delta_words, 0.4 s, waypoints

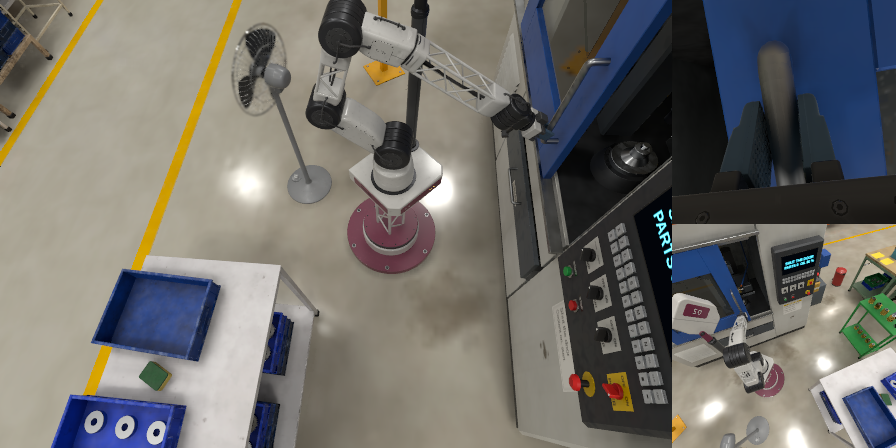R 615 1106 863, 82 56 -8, 10 0 99, 22. Camera 1305, -12 89 44, 99 14 0

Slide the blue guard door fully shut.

R left 20 down 1 near 168 cw 1 close 22
